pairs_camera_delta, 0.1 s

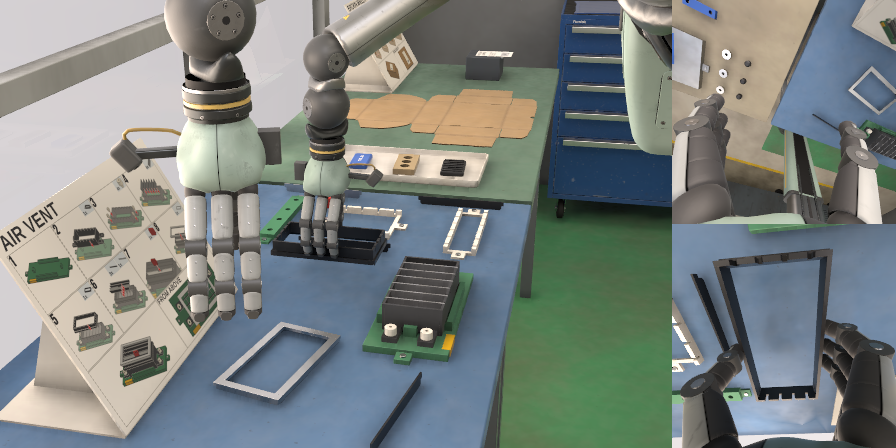R -12 20 1540, 2 92 39, -27 38 -89, 85, tips 0 -54 145, 23 49 147, 0 49 146, -23 49 147. L -100 40 835, 3 93 38, -6 -37 93, 126, tips 0 76 145, 23 -74 147, 0 -74 147, -23 -74 147. Base. Camera 679, -2 -92 -38

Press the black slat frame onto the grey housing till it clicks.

R: position x=+21 y=-16 z=-30 rotation rx=-0.2 ry=-11.3 rz=-4.8 grip=-15 thumb thumb_x=+0 thumb_y=+41 thumb_z=-6 index index_x=+0 index_y=-23 index_z=-3 middle middle_x=+0 middle_y=-22 middle_z=-2 ring ring_x=+0 ring_y=-24 ring_z=-3 | L: position x=+0 y=+0 z=+0 | base forward=+0 left=+0 turn_left=+0.0
